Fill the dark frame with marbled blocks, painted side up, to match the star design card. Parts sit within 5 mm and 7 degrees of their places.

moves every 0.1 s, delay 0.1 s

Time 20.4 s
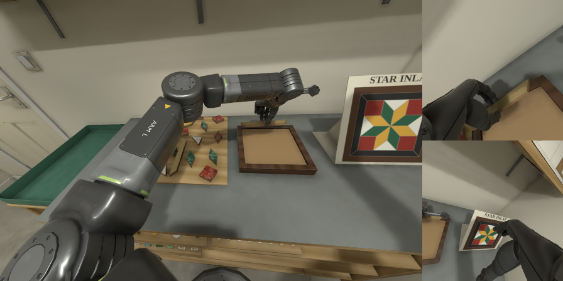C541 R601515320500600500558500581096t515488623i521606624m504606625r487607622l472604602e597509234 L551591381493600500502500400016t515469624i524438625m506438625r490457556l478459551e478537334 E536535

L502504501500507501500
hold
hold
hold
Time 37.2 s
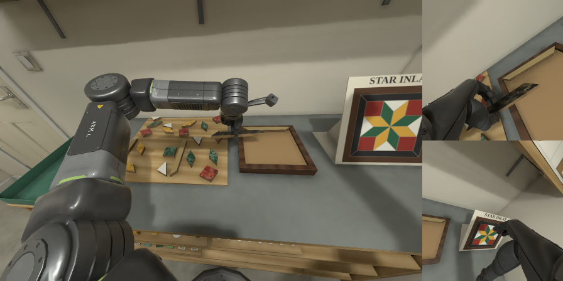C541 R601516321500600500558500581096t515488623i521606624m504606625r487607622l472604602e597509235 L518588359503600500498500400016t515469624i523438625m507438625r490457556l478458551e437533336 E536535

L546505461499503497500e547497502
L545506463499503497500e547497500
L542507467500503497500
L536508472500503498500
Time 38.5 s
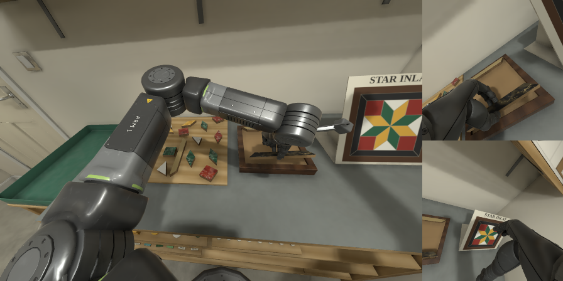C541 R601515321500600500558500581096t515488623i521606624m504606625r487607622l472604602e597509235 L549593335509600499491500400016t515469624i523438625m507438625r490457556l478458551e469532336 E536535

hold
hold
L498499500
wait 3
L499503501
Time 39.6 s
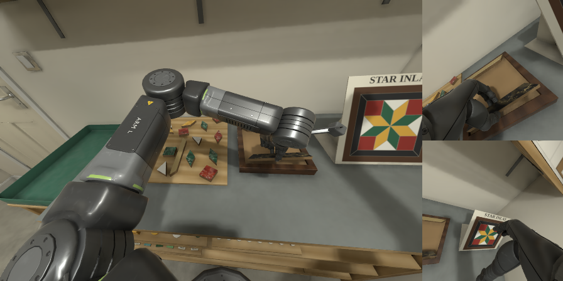C541 R601515321500600500558500581096t515488623i521606624m504606625r487607622l472604602e597509235 L549597336509600498491499400016t515469624i523438625m507438625r490457556l478458551e468534336 E536535

L494502497e497498500
L493500497e498500500
L494500498501499501500e497500501
L497501499500499503500
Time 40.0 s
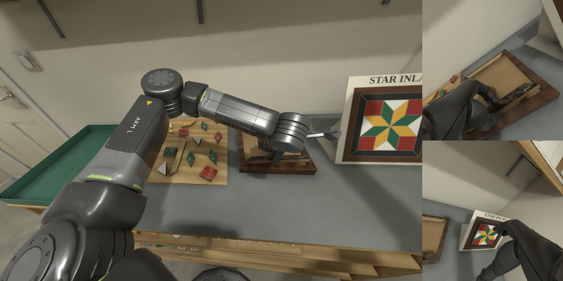C541 R601515321500600500558500581096t515488623i521606624m504606625r487607622l472604602e597509235 L547599335509600499491499400016t515469624i523438625m507438625r490457556l478458551e467534337 E536535

L499501499500500504500
L500503498500500505500
L500502499501500504500t501486496i499508498m499507497
L499501499t500495499i500503499m500502499
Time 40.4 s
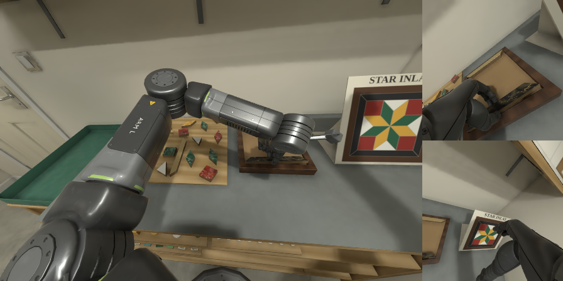C541 R601515321500600500558500581096t515488623i521606624m504606625r487607622l472604602e597509235 L546600335503600499492499400016t516469624i524438625m507438625r490457556l478458551e469534336 E536535

Lt500501500i500499500m500499500
Lt500501500i500499500m500499500
Lt500502500i499498500m500499500
Lt499503500i500498500m500498500
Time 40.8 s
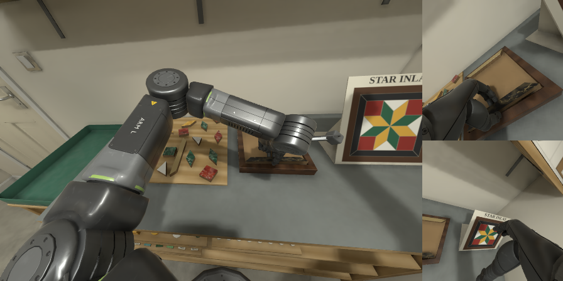C541 R601515321500600500558500581096t515488623i521606624m504606625r487607622l472604602e597509235 L546600335502600499491500400019t516470624i524436626m507436625r490457556l478458551e470534336 E536535

Lt499503500
Lt499503500
Lt499503500
L500499497
L499499495
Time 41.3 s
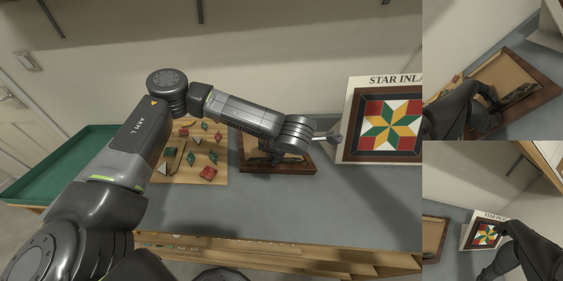C541 R601515321500600500558500581096t515488623i521606624m504606625r487607622l472604602e597509235 L546600335502600499492499400024t516472624i524434626m507434625r490457556l478458551e470534336 E536535

L499499495
hold
L500499500
L500499502
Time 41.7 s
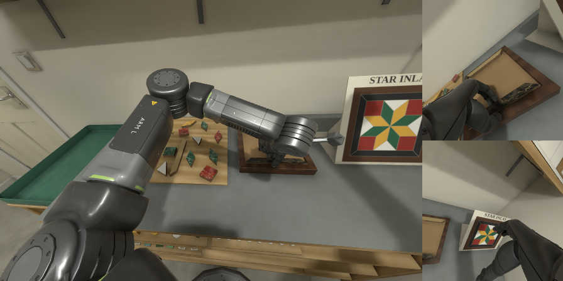C541 R601515321500600500558500581096t515488623i521606624m504606625r487607622l472604602e597509235 L546600334502600499492500400025t515473624i524434626m507433625r490457556l478458551e470534336 E536535

L500499502
hold
hold
hold
L499492500t501499501
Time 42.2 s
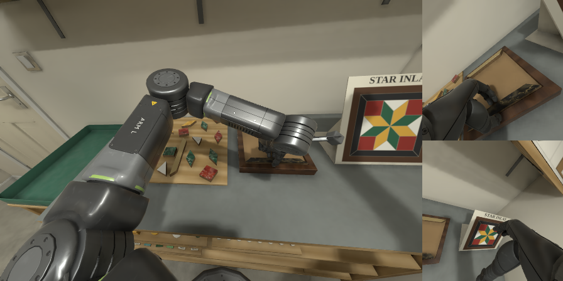C541 R601515321500600500558500581096t515488623i521606624m504606625r487607622l472604602e597509235 L546600335502600499491499400026t515474624i524434626m507434625r490457556l478458551e470535336 E536535

L497486501500501500500t501502501i500497500m500497500r500501501l500500501
L486482506500506500500t500502500i500496500r500502504l501502503
L472485512500512500500m500497500r500501503l500501503
L459488518500516500500r500501506l500502505e440497506
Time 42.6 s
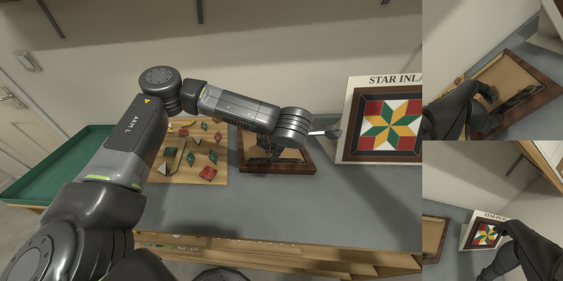C541 R601515321500600500558500581096t515488623i521606624m504606625r487607622l472604602e596509235 L543596337502600499486499401030t516476624i524431626m507431625r490459558l478459553e466533336 E536535

L451490520500517500500l500501503
L447492519500517501500t500501500l500500503
L445493517501517501500r500500502l501500502
L446494515501517500500r500500502
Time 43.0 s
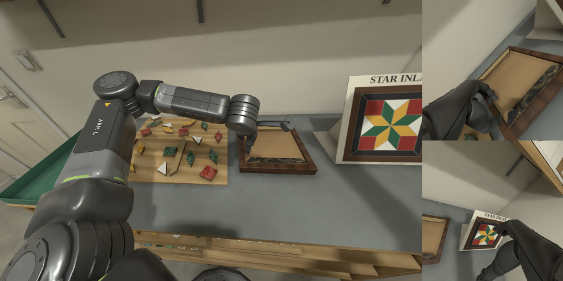C542 R601515321500600500558500581096t515488623i521606624m504606625r487607622l472604602e597509234 L524592344501600499463499407032t515476624i524430626m507430625r490459563l478460557e440533337 E536535

L445494514500516500500r500500502l501500501e430518476
L445495513500514501500l500500501e434519471
L445496511500514501500r500501501e440523467
L445497510500514501500e445527463
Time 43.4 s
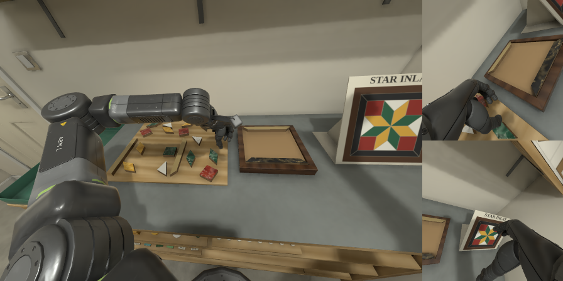C541 R601515321500600500558500581096t515488623i521606624m504606625r487607622l472604602e597509235 L501590351501600499444500417032t515477624i524430626m507430625r490459565l479461559e411541328 E536535

L445496509500514500500
L444497509500514500500
L445497507501514500500
L444498506501514501500
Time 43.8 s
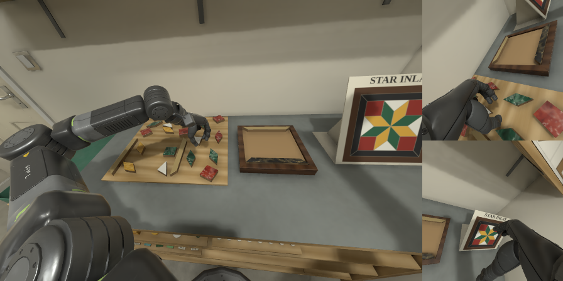C541 R601515321500600500558500581096t515488623i521606624m504606625r487607622l472604602e597509235 L479590355501600499429500430032t515477624i524430626m507430625r490460566l478461559e390552312 E536535

L444499505500514501500e478524464
L443500505500515501500e484523469
L444500505500515500500e488521473
L444501504500515501500e491517477
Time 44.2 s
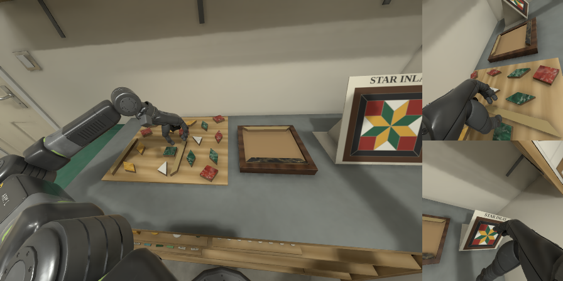C541 R601515321500600500558500581096t515488623i521606624m504606625r487607622l472604602e597509235 L456589357501600500416500445032t515477624i524430626m507430625r490460566l478461559e380562297 E536535

L443502504500516501500
L444503503500516501500
L444504502500517501500
L445505502500517501500e499505495
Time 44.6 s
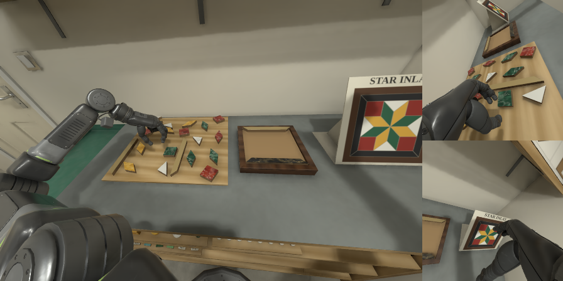C541 R602515321500600500558500581096t515488623i521606624m504606625r487607622l472604602e598509235 L433591359501600500407501464032t515477624i524430626m507430625r490460566l478461559e378568289 E536535

L444506502500518501500e501503501
L445508502500519501500
L445509503500519501500
L452509502500517501500
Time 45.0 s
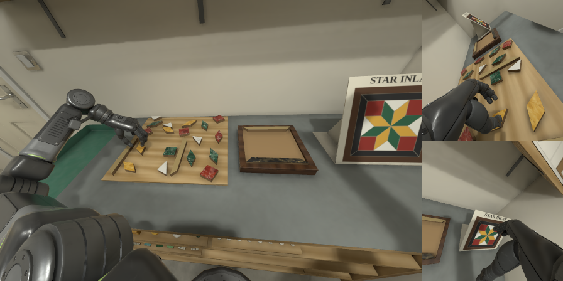C541 R602515321500600500558500581096t515488623i521606624m504606625r487607622l472604602e598509235 L410594360501600500401501489032t515477624i524430626m507430625r490460566l478461559e378569288 E536535

L460508502500514501500
L471506501500510501500
L481504501500506501500
L491502500
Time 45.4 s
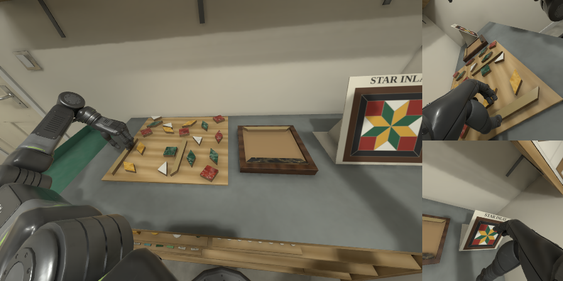C541 R602515321500600500558500581096t515488623i521606624m504606625r487607622l472604602e598509235 L395598361502600500400502507032t515477624i524430626m507430625r490460566l478461559e379565292 E536535

hold
hold
hold
hold
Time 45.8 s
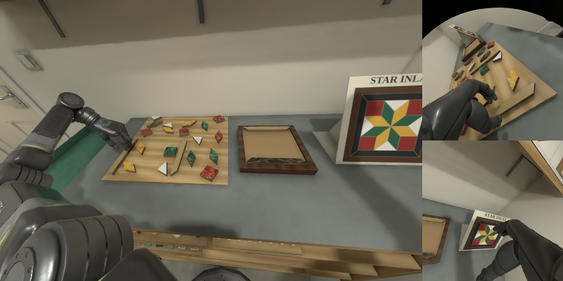C541 R602515321500600500558500581096t515488623i521606624m504606625r487607622l472604602e598509235 L393598361501600499400501508032t515477624i524430626m507430625r490460566l478461559e379565293 E536535

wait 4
L502498499
hold
hold
hold
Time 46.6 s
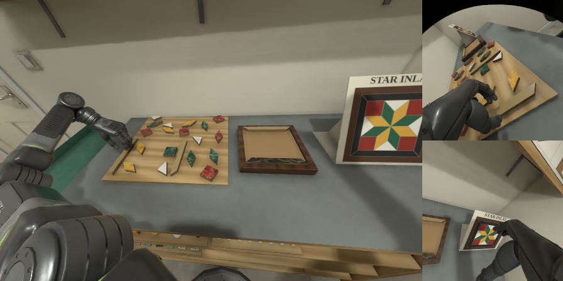C541 R602515321500600500558500581096t515488623i521606624m504606625r487607622l472604602e598509235 L394598361501600499400501508032t515477624i524430626m507430625r490460566l478461559e379565293 E536535

L500502495
L500505492501500501500
L500510491
L501512492500501500500
L501512495e500507496
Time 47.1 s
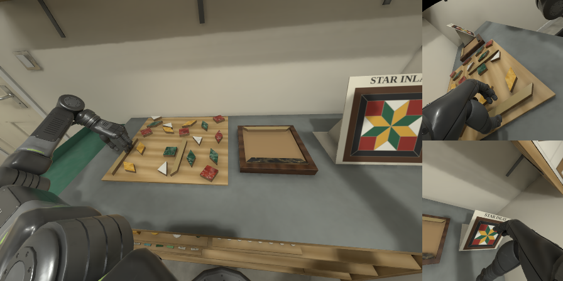C541 R602515321500600500558500581096t515488623i521606624m504606625r487607622l472604602e598509235 L393601359500600500400500508032t515477624i524430626m507430625r490460566l478461559e378566291 E536535

L501509497
L500505499
L500501499
hold
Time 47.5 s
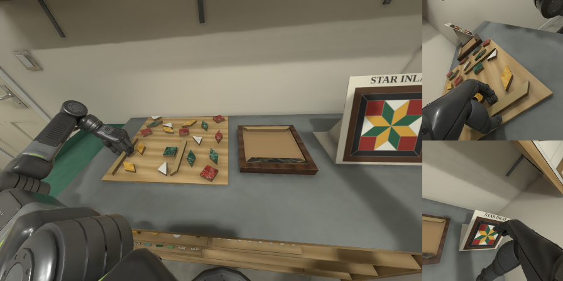C542 R602515321500600500558500581096t515488623i521606624m504606625r487607622l472604602e598509235 L393605358500600500400500509032t515477624i524430626m507430625r490460566l478461559e378568289 E536535

Lt500498500i500504500m500503500
Lt500495500i500506500m500505500
Li500506500
Lt500496500i500506500m500505500
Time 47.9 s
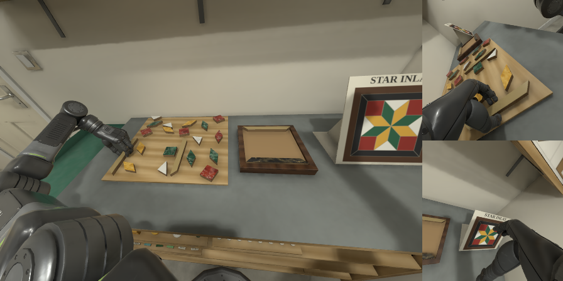C541 R602515321500600500558500581096t515488623i521606624m504606625r487607622l472604602e598509235 L393605358500600500400500509025t515474624i524434626m507434625r490460566l478461559e378568290 E536535

Lt500496500i500506500m500505500
Li500507499m500505500
Lt499501500i499501499m500505500
Lt500495499i499504499m499502499
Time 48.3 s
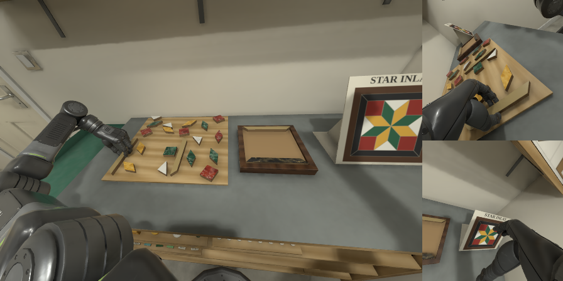C541 R602515321500600500558500581096t515488623i521606624m504606625r487607622l472604602e598509235 L393605358500600500400500509018t515472625i525439626m507439626r490460566l478461559e378568290 E536535

Lt501486496i498507498m499504498r500499498l501500498
Lt502478493i498510497m499507496r500500497
Li498510496m500508496r500500497l501500497
Lt502479493i499511496m500509496r500500497
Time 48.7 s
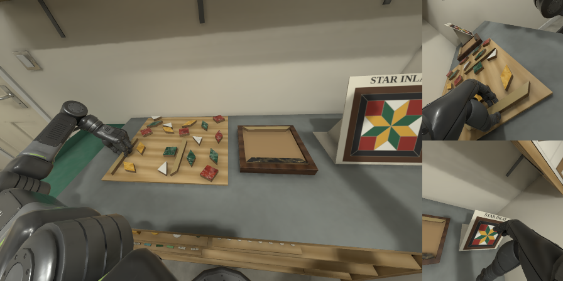C541 R602515321500600500558500581096t515488623i521606624m504606625r487607622l472604602e598509235 L393605358500600500400500509016t515471624i523440626m506439625r490460564l479461557e378568290 E536535

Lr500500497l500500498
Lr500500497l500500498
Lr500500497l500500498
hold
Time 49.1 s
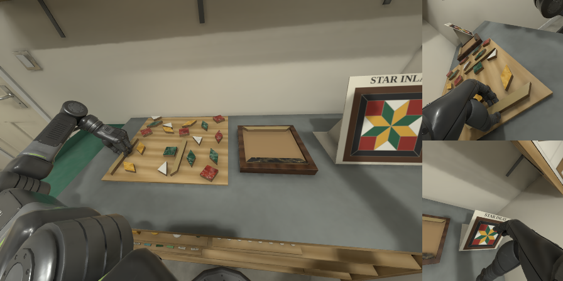C541 R602515321500600500558500581096t515488623i521606624m504606625r487607622l472604602e598509235 L393605358500600500400500509016t515471624i525440625m507439625r490460560l479460554e378568290 E536535

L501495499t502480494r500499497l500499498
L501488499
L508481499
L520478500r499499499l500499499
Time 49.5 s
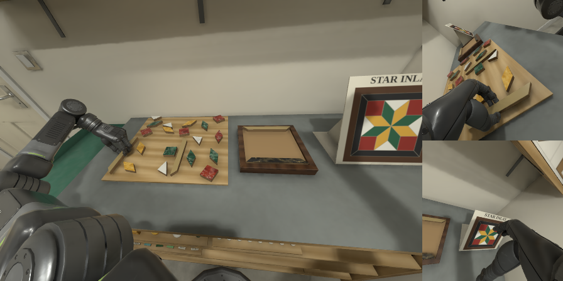C541 R602515321500600500558500581096t515488623i521606624m504606625r487607622l472604602e598509235 L394602358500600500400500509016t515471624i525440625m507439625r490459557l479459552e378568290 E536535

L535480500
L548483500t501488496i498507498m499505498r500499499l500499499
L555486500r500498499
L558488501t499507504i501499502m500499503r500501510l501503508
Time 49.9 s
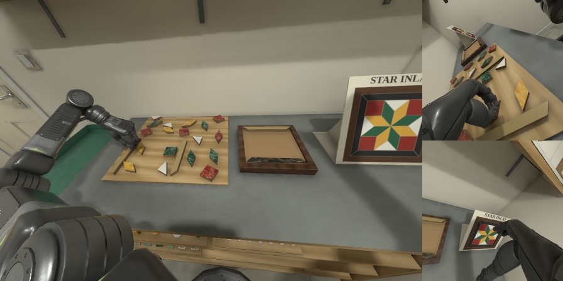C541 R602515321500600500558500581096t515488623i521606624m504606625r487607622l472604602e598509235 L409595359500600500400500509000t516456620i523448623m506447622r490458556l478458551e378566291 E536535

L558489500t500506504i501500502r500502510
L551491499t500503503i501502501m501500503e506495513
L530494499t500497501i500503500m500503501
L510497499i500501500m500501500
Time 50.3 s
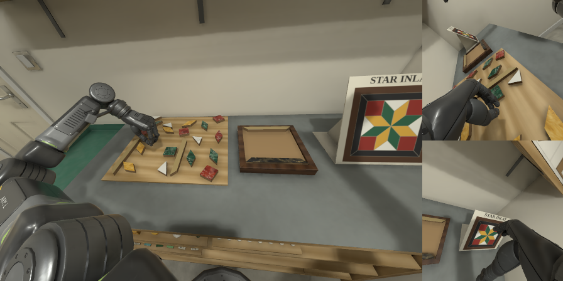C541 R602515321500600500558500581096t515488623i521606624m504606625r487607622l472604602e597509235 L430592359499600500400499509000t515461624i524448625m506447625r490460566l479462559e380564296 E536535

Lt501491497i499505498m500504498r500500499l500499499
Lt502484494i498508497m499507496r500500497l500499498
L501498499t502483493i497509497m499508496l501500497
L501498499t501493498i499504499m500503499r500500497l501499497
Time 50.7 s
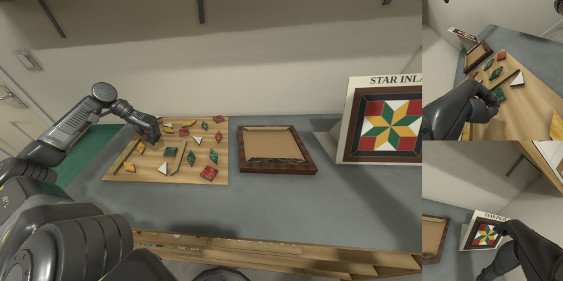C541 R602515321500600500558500581096t515488623i521606624m504606625r487607622l472604602e598509235 L431592359500600500400500509000t515456624i524450625m506449624r490460564l479461558e380564296 E536535

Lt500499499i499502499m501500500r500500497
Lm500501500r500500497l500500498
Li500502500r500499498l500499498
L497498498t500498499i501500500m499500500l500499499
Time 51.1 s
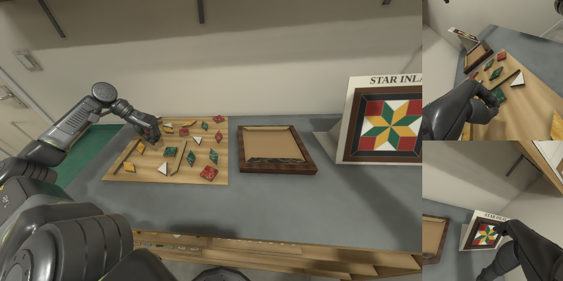C541 R602515321500600500558500581096t515488623i521606624m504606625r487607622l472604602e598509235 L431592359500600500400500509000t515458624i523450625m506449625r490460560l479460555e380564296 E536535

L490496497t500505501i501493501m500493501r500500502l500500502
L480496496500499501500t500515501i501486501m501484501r500502503l501502503
L468500494500497501500t500518501i499485500m501482500r500502504l500501503
L458506493i499486500r500500502
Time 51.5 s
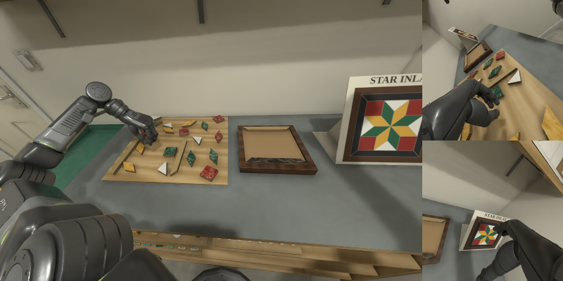C541 R602515321500600500558500581096t515488623i521606624m504606625r487607622l472604602e598509235 L425591358499600500400500508013t515467625i525440626m506438626r490461562l479461556e380565295 E536535

L450510493501501500500i499492499r500500502l500500502
L448512495501504500500
L452512496500505500500r500500502l500500502
L462509496499505501500r500499501
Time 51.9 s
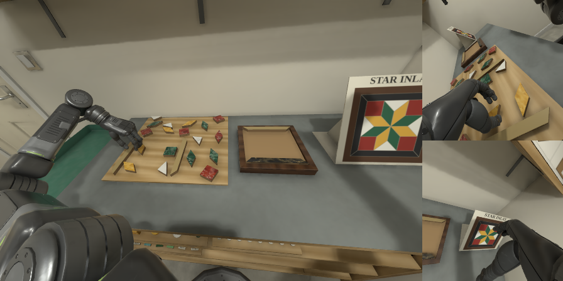C541 R602515321500600500558500581096t515488623i521606624m504606625r487607622l472604602e598509235 L406596356500600501400500509032t515477625i524430625m507430625r490461565l479461559e378567289 E536535

L473506497e499494501
L485503498500502501500e499493500
L494500499e499494499
hold
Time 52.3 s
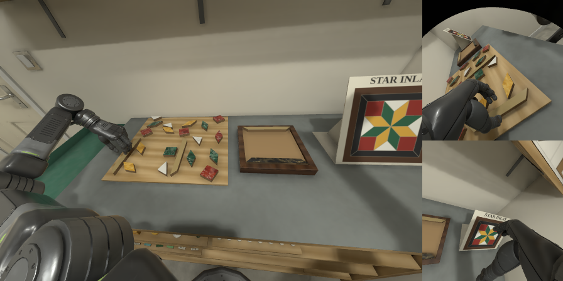C541 R602515321500600500558500581096t515488623i521606624m504606625r487607622l472604602e598509235 L396599355500600500401500513032t515477625i524430625m507430625r490460566l479461560e377566289 E536535

hold
hold
hold
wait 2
L501503497
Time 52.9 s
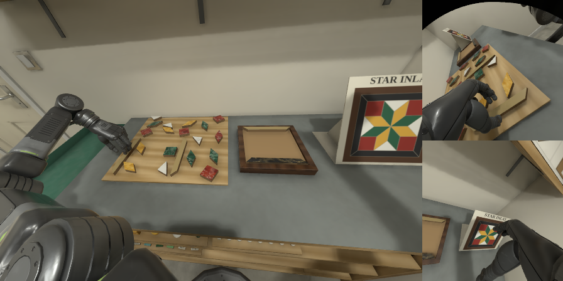C541 R602515321500600500558500581096t515488623i521606624m504606625r487607622l472604602e598509235 L395598355499600500401499513032t515477625i524430625m507430625r490460566l479461560e377565289 E536535

L501507496
L500511496
L500513497
L501512497
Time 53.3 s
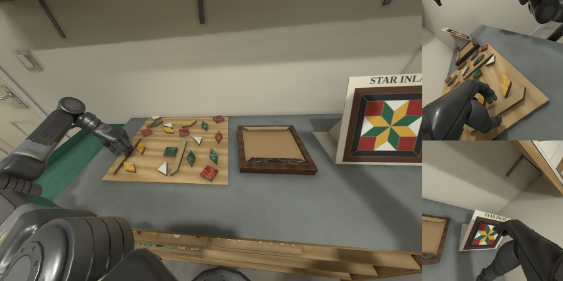C541 R602515321500600500558500581096t515488623i521606624m504606625r487607622l472604602e598509235 L395602355499600500401499513032t515477625i524430625m507430625r490460566l479461560e377566287 E536535

L501508498
L501504499
L500501499
hold
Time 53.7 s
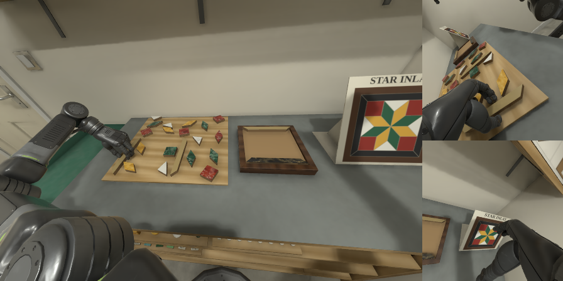C541 R602515321500600500558500581096t515488623i521606624m504606625r487607622l472604602e598509235 L396605354499600500401499513032t515477625i524430625m507430625r490460566l479461560e376566286 E536535

Lt500496500i500502500m500503500
Lt500494500i500504500m500505500
Lt500494500i500504500
Lt500494500i500504500m500505500
Lt500495500i500504500m500505500
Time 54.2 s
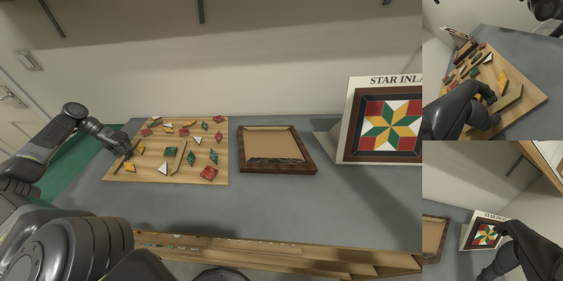C541 R602515321500600500558500581096t515488623i521606624m504606625r487607622l472604602e598509235 L395605354499600500401499513023t515472625i524433625m507434625r490460566l479461560e376566286 E536535

Lt500495500i500504500m500505500
Lt500500499i500505500m500499500
Lt501491497i500503499m499504498l500500499
Lt502483495i499505498m499507497r500500497l500500497
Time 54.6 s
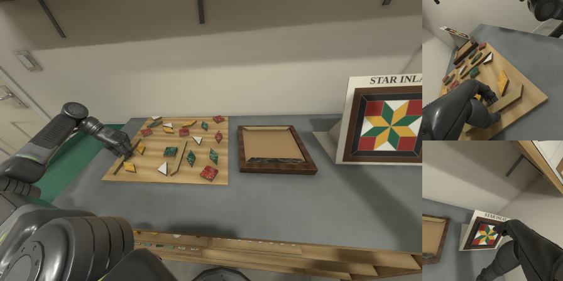C541 R602515321500600500558500581096t515488623i521606624m504606625r487607622l472604602e598509235 L395605354499600500401499513019t515470625i524437626m507436626r490460566l479461560e376566286 E536535

Lt502477492i498508497m499510496l501500497
Lt502479493r500500497
Li499509497r500500497l501499498
Li499510497l500500498
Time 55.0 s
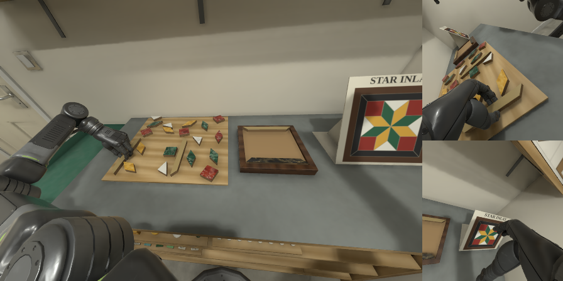C541 R602515321500600500558500581096t515488623i521606624m504606625r487607622l472604602e598509235 L395606354499600500401499513016t515467624i523436625m506436625r490460563l479461557e376566286 E536535

Lm500510496r500500497l500500498
Lr500500497l500500498
hold
L501494499r499499498l500499498
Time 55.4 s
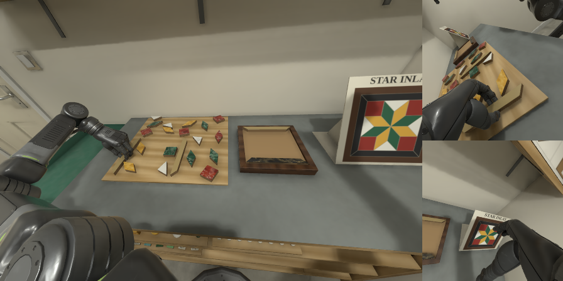C541 R602515321500600500558500581096t515488623i521606624m504606625r487607622l472604602e598509235 L395606354499600500401499513016t515467624i523436625m506437625r491460559l479460554e376566286 E536535

L501488499
L507481499
L519478498r500499499l500499499
L534479496
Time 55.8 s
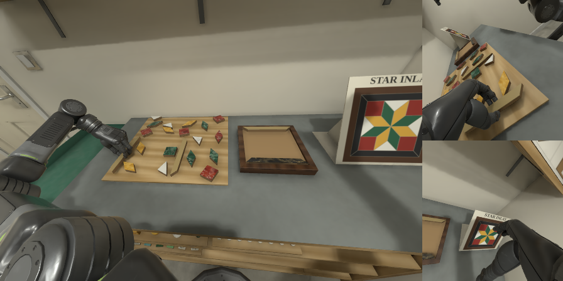C541 R602515321500600500558500581096t515488623i521606624m504606625r487607622l472604602e598509235 L396602354499600500401499513016t515467624i523436625m506437625r490459558l478459552e376566287 E536535

L547483495e501502501
L554486496r500499499e502501504
L557488497500499499500e503499508
L557488497e504496511
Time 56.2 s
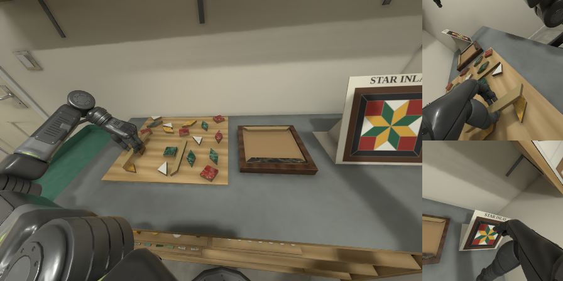C541 R602515321500600500558500581096t515488623i521606624m504606625r487607622l472604602e598509235 L413595353499600500401499513016t515467624i523436625m506437625r490458557l478458551e377566288 E536535

L557489497e506494516
L557489497
L557490498
L557491498500500500500
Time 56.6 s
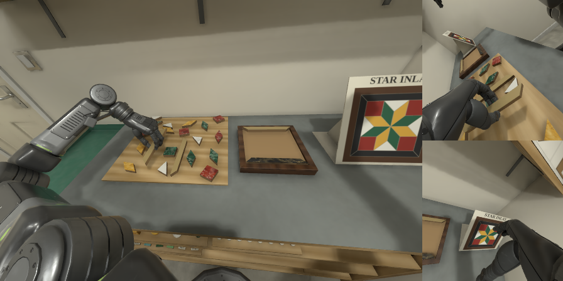C541 R602515321500600500558500581096t515488623i521606624m504606625r487607622l472604602e598509235 L436591352499600500401499513016t515467624i523436625m506437625r490458556l478458551e379563294 E536535

L557491498
L557492498
L557492499500500499500
L558492499
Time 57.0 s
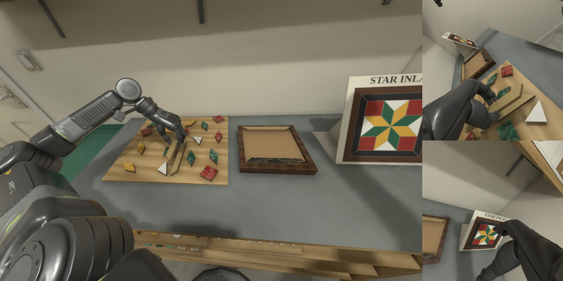C541 R602515321500600500558500581096t515488623i521606624m504606625r487607622l472604602e597509235 L459588352499600499401499513016t515467624i523436625m506437625r490458556l478458551e385557304 E536535

L557493499
L557494499500500500500t501481493r500499499
L557494499e533481530
Re499498500 L557495499499500499500e537480528
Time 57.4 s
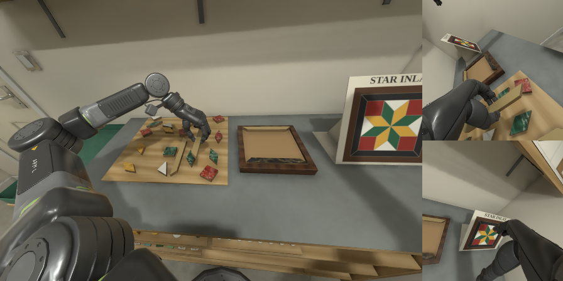C541 R601515321500600500558500581096t515488623i521606624m504606625r487607622l472604602e597509235 L482586352499600499401499513016t515467624i523436625m506437625r490458556l478458551e396550318 E536535

L557496499e540481527
L557498499499499500500e543484525
L557498499e545486523
L557500499e547487520
